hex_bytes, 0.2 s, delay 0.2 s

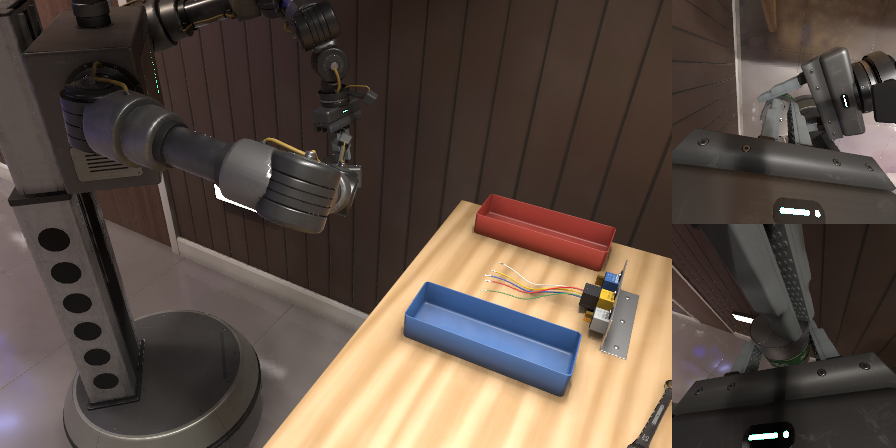R -2 583 1102, 0 34 94, 100 0 0, 58. L 14 534 1081, 13 99 -11, -62 0 -78, 12. Camera 1448, 0 55 83, 100 0 0

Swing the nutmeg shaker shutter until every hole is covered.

8008008008008008008A67FD7F776D800800800E40
